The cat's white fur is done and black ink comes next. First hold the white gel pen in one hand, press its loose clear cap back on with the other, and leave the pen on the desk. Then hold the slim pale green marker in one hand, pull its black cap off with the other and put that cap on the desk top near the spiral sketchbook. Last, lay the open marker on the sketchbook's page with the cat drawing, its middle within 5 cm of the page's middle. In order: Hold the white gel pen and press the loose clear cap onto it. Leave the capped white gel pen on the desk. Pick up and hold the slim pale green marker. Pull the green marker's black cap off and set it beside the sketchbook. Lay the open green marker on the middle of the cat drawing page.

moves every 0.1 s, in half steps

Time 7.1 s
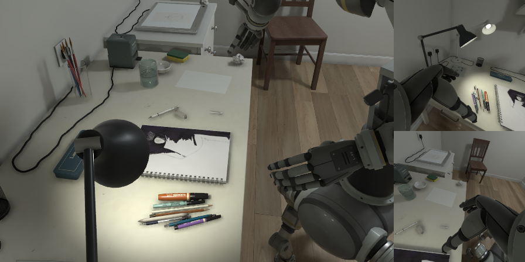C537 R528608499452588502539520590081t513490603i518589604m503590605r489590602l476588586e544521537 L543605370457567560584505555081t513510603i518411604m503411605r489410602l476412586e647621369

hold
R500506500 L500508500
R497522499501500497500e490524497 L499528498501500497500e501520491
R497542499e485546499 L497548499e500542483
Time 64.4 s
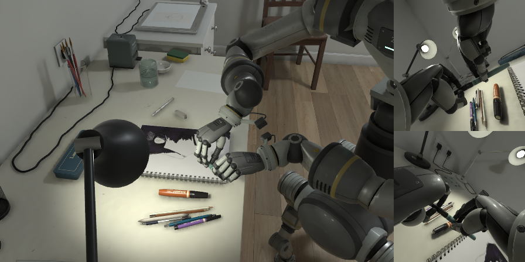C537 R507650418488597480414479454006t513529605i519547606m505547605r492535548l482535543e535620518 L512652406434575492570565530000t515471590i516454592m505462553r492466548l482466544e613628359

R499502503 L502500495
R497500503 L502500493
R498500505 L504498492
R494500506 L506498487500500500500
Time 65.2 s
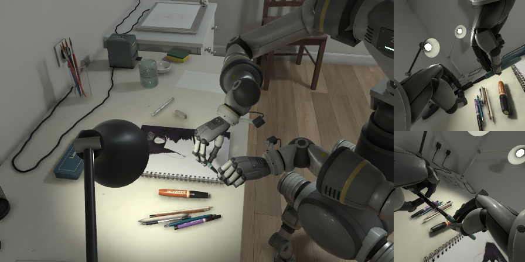C537 R506651420488597480414479454005t513529604i520547606m505548605r491536547l482535543e535619520 L515651400434575492570565530000t515471590i516454592m505462553r492466548l482465544e617627355

R496500508 L511498482
L505498490
hold
R500502500
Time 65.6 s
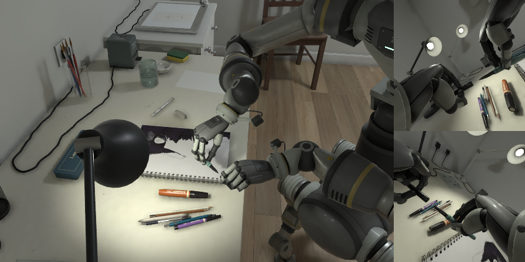C537 R505651421488597480414479454005t513529604i520547606m505548605r491536547l482535543e535619521 L517651398434575492570565530000t515471590i516454592m505462553r492466548l482465544e619626353

L500500500
hold
R496500508502500499500 L501502504502504495500e495490493
R493500515504498499500 L503506509504506488500
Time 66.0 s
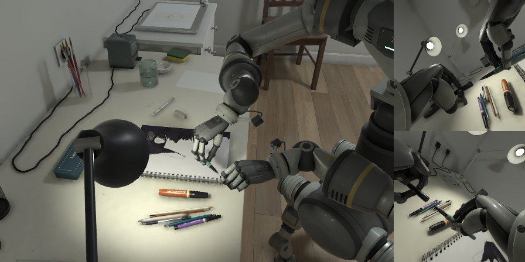C537 R505651422488597481414480454005t513529604i520547606m505548605r491536547l482535543e535618521 L517651398435576493571563530000t515471590i516454592m505462553r492466548l482465544e619626353

R484502529506498498500 L503510516507512478500
R476504542507496495500e495462535 L504516524512520468500
R471508550507494495500e497454541 L505524528515524463500
R470510555509494495500e500454542 L507534532516524461500
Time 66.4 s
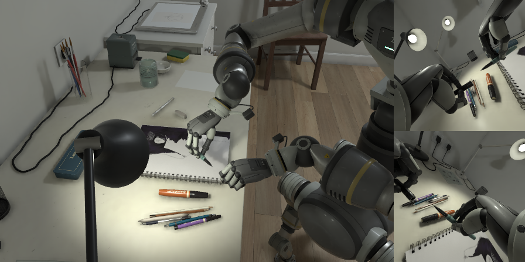C537 R500652430491598485415484450005t513529604i520547606m505548605r491536547l482535543e534611528 L518655403452588507586545524000t515471590i516454592m505462553r492466548l482465544e616620350

R473512556509496495500 L505542532517526458500
R470512555509496495500 L505548532519526457500
R470516553509494495500 L506554530520524461500e460460501
R471518552509494497500 L505558528517524464500e460466507
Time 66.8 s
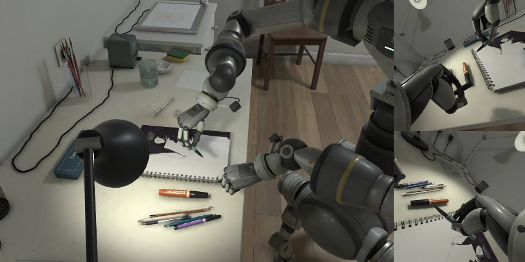C537 R495655442495599491416491446005t513529604i520547606m505548605r491536547l482535543e535603535 L521666410483595525598515511000t515471590i516454592m505462553r492466548l482465544e609612349

R472520554509494497500 L503556520514518474500e467480514
R471522552509496495500 L503552514511510482500
R473522550507496495500 L503542508505506490500
R476524546507496495500 L501532504
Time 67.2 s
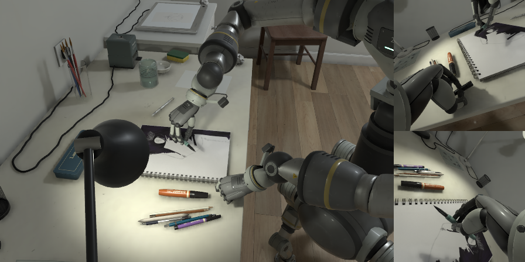C537 R489660453498600497418497443005t513529604i520547606m505548605r491536547l482535543e536597540 L522676414499594533600500502000t515471590i516454592m505462553r492466548l482465544e603610352

R481518538505496496500 L502522499
R488512525504498499500 L499512498
R494506513502498499500 L500506500
Lt501489495i503512492r500499499l500499499
